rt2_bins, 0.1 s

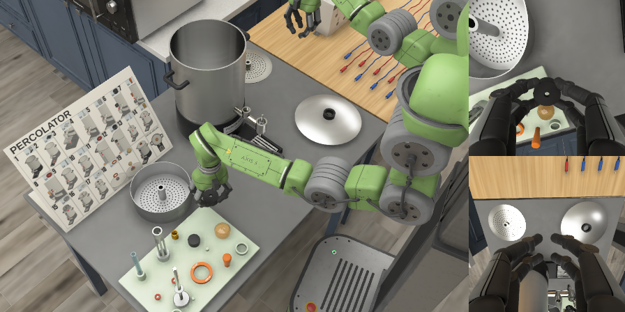R 494 -369 271, 0 0 -100, -97 26 0, 12, tips 19 -14 146, 18 14 147, -18 14 147, -18 -14 146. L 510 202 88, 1 0 -100, -64 -77 0, 20, tips 20 18 146, 18 -18 146, -18 -17 145, -18 18 145. Base. Camera 137 813 1256, 26 -53 -81, -89 -45 1

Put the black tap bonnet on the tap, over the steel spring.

0 128 128 128 128 128 128 231 128 128 128 128 128 128 128 128 128 128 128 128 125 113 139 128 128 128 245 128 128 128 128 128 128 128 128 128 128 128 128 128 128 128
